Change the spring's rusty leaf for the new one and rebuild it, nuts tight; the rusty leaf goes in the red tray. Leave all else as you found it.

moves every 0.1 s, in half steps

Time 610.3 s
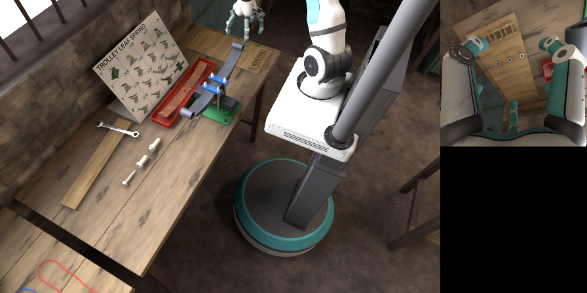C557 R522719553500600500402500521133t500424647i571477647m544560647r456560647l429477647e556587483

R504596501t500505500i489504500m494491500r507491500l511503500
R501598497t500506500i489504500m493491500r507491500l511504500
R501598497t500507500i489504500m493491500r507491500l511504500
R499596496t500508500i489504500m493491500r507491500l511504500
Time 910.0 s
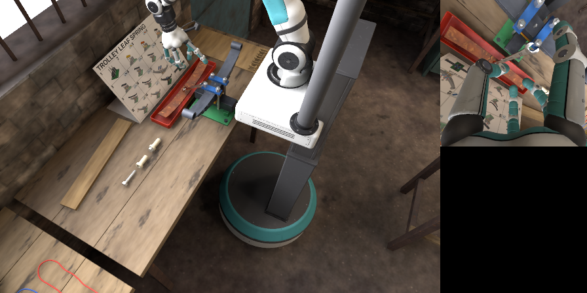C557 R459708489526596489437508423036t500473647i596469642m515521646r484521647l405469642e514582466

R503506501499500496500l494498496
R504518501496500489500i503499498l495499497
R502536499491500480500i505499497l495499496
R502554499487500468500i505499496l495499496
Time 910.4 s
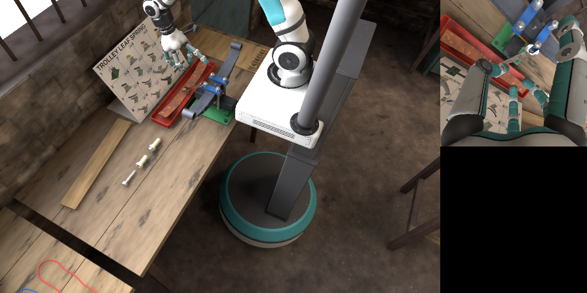C557 R459712489534593485438511422036t500473647i601467639m515521646r484521647l398467638e508586469

R504568499485500463500i503499497
R506572498485500463500i503499497l495498496
R511568496488500470500i505498496l494498496
R515562495492500482500i506498495l495498496
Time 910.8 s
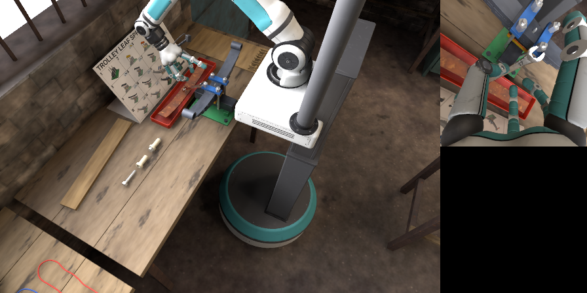C557 R460727488558578476442518421037t500473647i605466635m515521646r484521647l392465633e490605476

R517550494495500491500i506498495l496499497
R515540495499500496500i505498496l498499498
R511526496l498499498
hold
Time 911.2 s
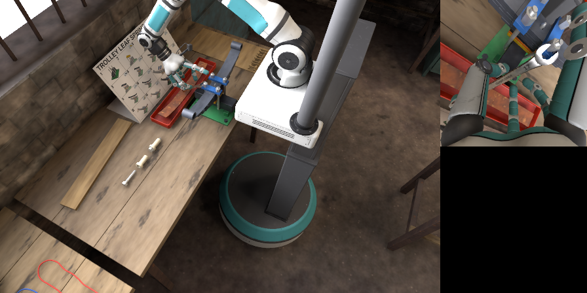C557 R463736487562575474443520420037t500473647i611464630m515521646r484521647l389464630e486611478

R503500501
hold
hold
R508506497498502501500
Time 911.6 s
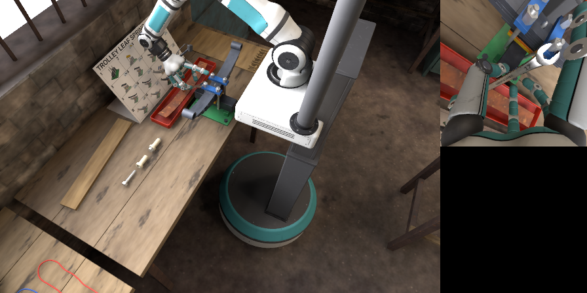C557 R463737487561575474443520420037t500473647i612463629m515521646r484521647l388463629e486611478

R513512495499502503500
R515514495499502503500
R513514494
R513514495
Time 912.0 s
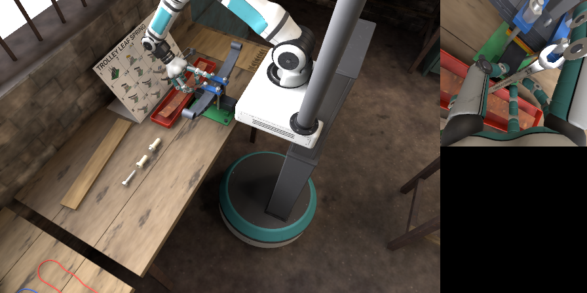C557 R466740485560575473441518421037t500473647i612463629m515521646r484521647l388463629e486612478

R511510496
R509508497
R509506497499500503500
R508504499
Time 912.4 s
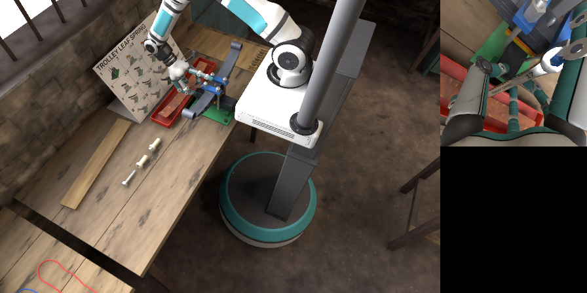C557 R467742484560575472441517421037t500473647i612463629m515521646r484521647l388463629e485612478

R504500501500500500500
hold
hold
hold
R499494503
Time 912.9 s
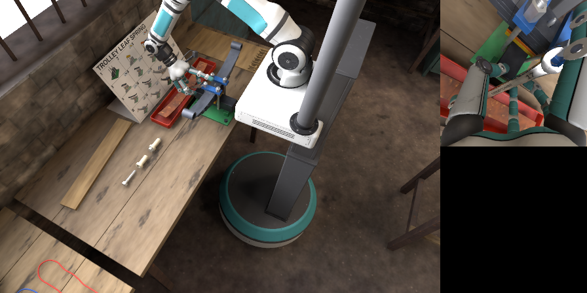C557 R467742484560575473441518421037t500473647i612463629m515521646r484521647l388463629e485612478

R495488504
R494486506
R494488506
R497492503
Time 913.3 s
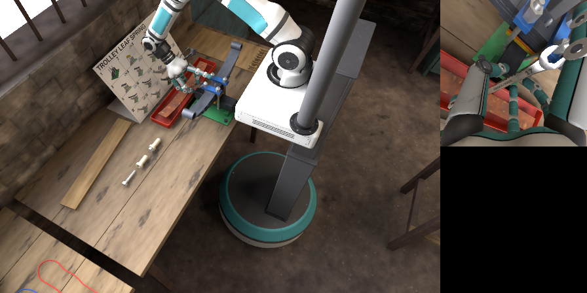C557 R466740485560575473441518421037t500473647i612463629m515521646r484521647l388463629e486612478

hold
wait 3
R504500501
hold
hold
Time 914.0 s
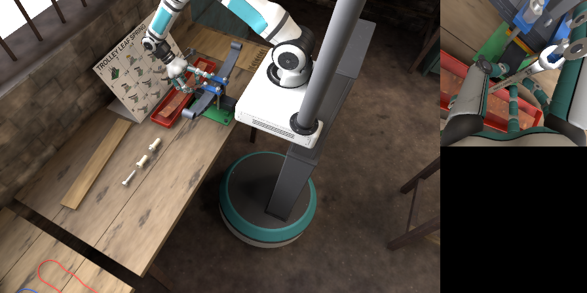C557 R466740485560575473441518421037t500473647i612463629m515521646r484521647l388463629e486612478

hold
Rt500504501m498497501r502498501
hold
Rt500504501
Rt500504500m498497500r502498500
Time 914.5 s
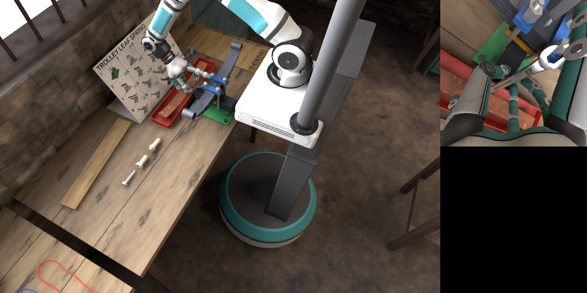C557 R466740485560575473441518421030t500477648i612463629m513519647r486519648l388463629e486612478

Rt500504500r502498500
Rt500504500m498497500r502498500
Rt500504500r502498500
Rt500504500m498498500r502497500
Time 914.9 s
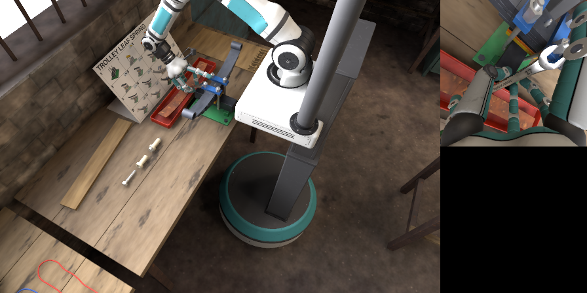C557 R466740485560575473441518421023t500482648i612463629m511516647r488517648l388463629e486612478

Rt500504500m498498500
Rt500504500m498497500r501497500
Rt500505500r502497500
Rt500505499m499497500
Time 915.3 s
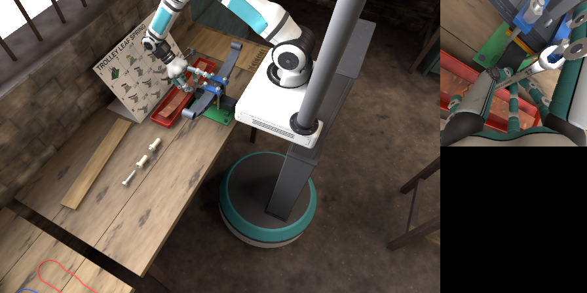C557 R466740485560575473441518421019t500484649i612463629m510515648r489515649l388463629e486612478

Rt500498499m502502500r498502500
Rt500497499
hold
Rt500497499m502502500r498502500
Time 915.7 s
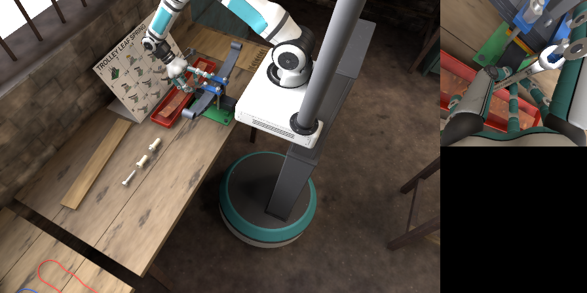C557 R466740485560575473441518421024t500482648i612463629m512517648r488517648l388463629e486612478

Rt500499500m502502500r498502500
Rt500501499m502502500r498503500
Rt500502499m502502500
Rt500503499m502502500r499503500
Rm501502500
hold
Rt500502499m500501499r500500499
Rt500502498m500500499
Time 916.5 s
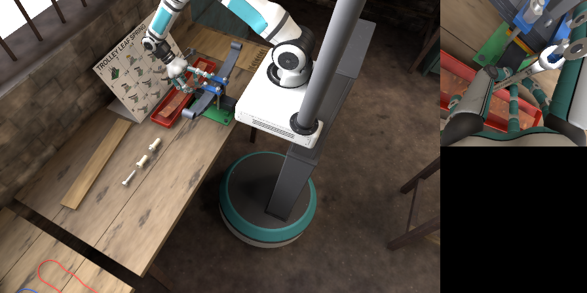C557 R466740485560575473441518421028t500483647i612463629m514520647r486521648l388463629e486612478

Rt500503498r500499499
Rt500503498
R500498500503496497500
R498496501505492496500
R497496499503494497500t500501501
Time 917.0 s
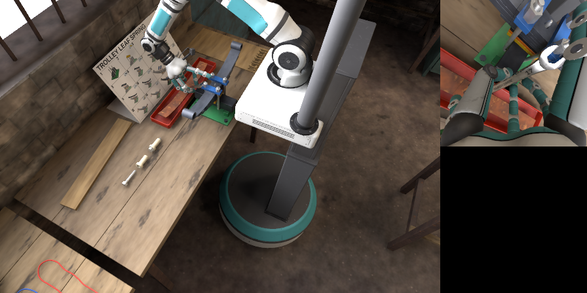C557 R466740486562575476444520420028t500484646i612463629m514520647r485520647l388463629e485612477

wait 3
Rt500501499
Rt500501499
Rt500503498m498498500r502498500
Rt500505499
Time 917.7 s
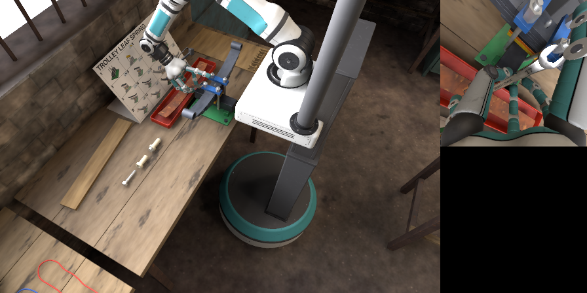C557 R465740485563574477445521419027t500484647i612463629m514519647r486519647l388463629e485613477

Rt500505499m498498500r502498500
Rt500505499m498497500r502497500
Rt500505499
Rt500505499m499497500r502497500
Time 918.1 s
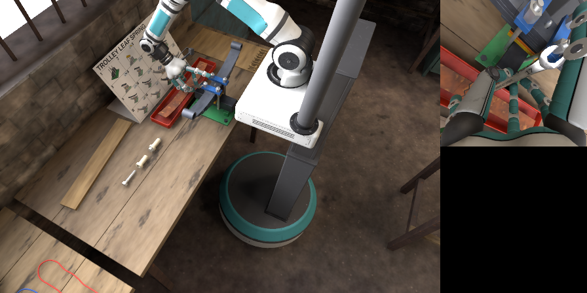C557 R465740486563574477445521419021t500485648i612463629m512517647r488517647l388463629e485613477

Rt500505499m499497500
Rr502497500
Rt500505499
Rm499497500
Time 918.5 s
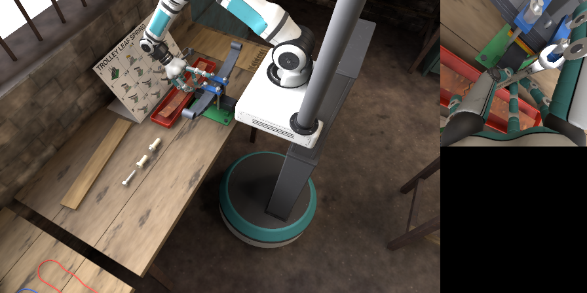C557 R465740486563574477445521419020t500485650i612463629m512516648r489515648l388463629e485613477

Rt500506499r501497500
Rt500508497
Rt500511496
Rt500513494m498498500r501497500
R504500499
hold
Rt500513493
Rm500496499
hold
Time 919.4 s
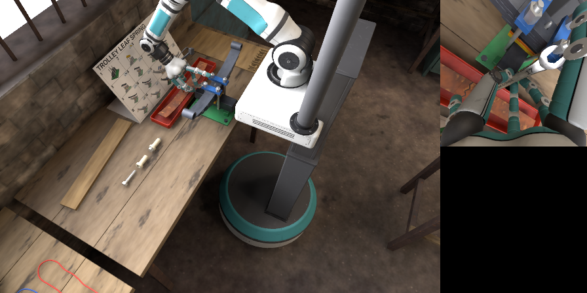C557 R465739486563574477445521419019t500487649i612463629m511517650r489516650l388463629e485613477

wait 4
R499498498
R498494501
R495490504
R493486504501500502500
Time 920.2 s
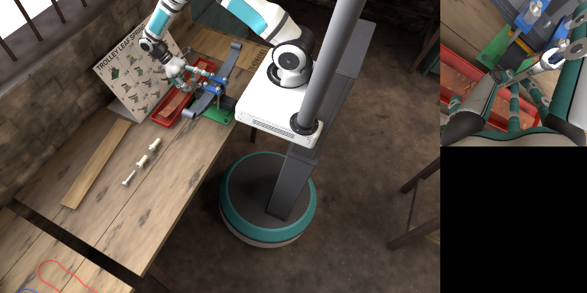C557 R464738486563574477445521419020t500489648i612463629m511519651r489518651l388463629e485612477

R494482506t500505497
R496480506501500504500t500506496
R494478506t500507496
R494476506501500504500t500510494
